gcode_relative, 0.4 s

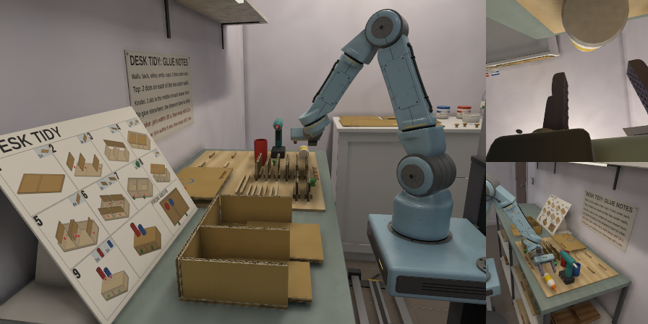R 365 -326 934, 3 -84 -54, 100 4 0, 54. Base. Camera 381 976 1205, 18 -95 -26, -98 -18 -3

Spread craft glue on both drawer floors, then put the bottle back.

G91 G1 X2.7 Y0.1 Z-37.3
